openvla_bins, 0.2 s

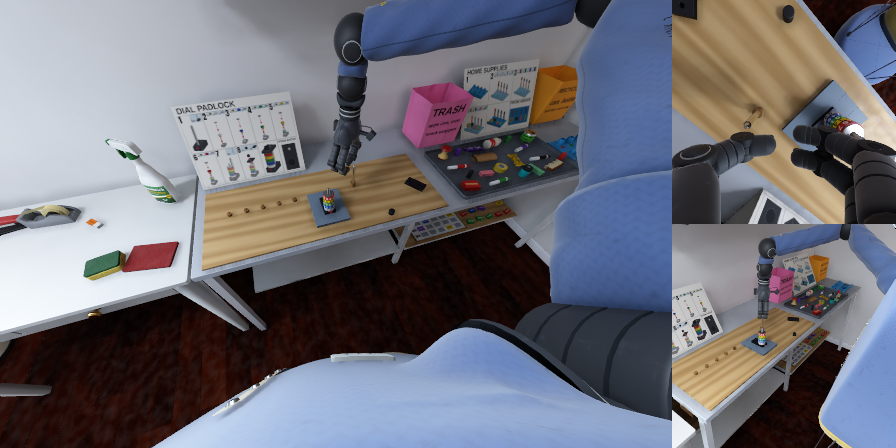R 34 -199 781, -2 61 79, -53 66 -53, 18, tips 0 -21 158, 15 19 159, -15 19 160. Base. Camera 637, 0 -61 -79

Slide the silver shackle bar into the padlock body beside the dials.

133 124 133 126 159 169 29 128 128 128 128 128 128 128 128 128 128 128 128
